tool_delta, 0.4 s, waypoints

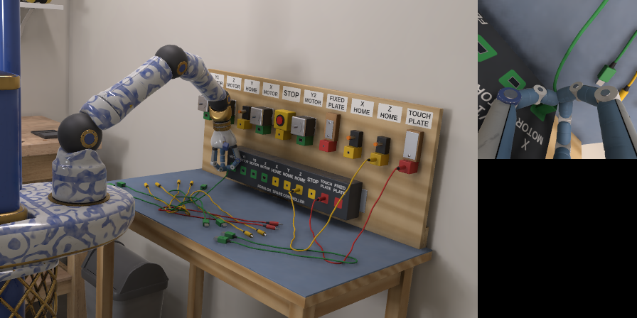R -5 513 2033, 16 98 11, -91 10 40, 1, tips 0 -5 131, 8 2 132, 3 11 131. Base. Camera 582, 2 23 97, 100 -7 0

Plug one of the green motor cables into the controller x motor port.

R499503500499500500499t500502500i493499498m497489499 B500500500
